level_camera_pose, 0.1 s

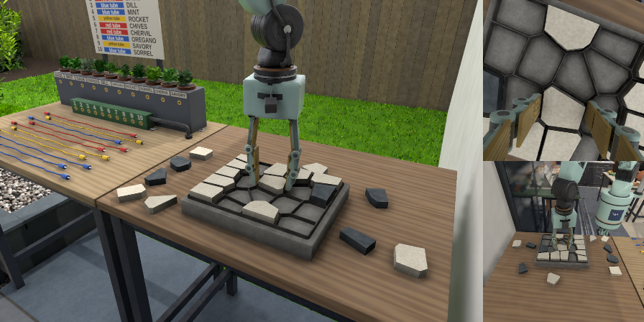R 68 396 711, 0 100 1, -95 0 32, 72. Camera 472, -1 44 90, 100 2 0
R517599428500600501405500532072

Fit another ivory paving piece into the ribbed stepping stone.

R517596428500600501405500533072
